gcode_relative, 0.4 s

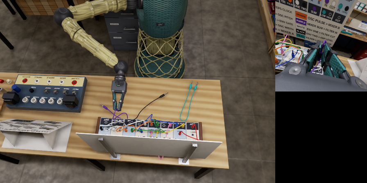R 918 -211 1061, 96 -2 -28, -2 -100 0, 12. Base. Camera 1381 20 2160, -46 -10 -88, -9 99 -7

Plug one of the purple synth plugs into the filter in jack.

G91 G1 X57.1 Y0.3 Z-63.6 A0.2 B-11.8 C5.3 S0.0
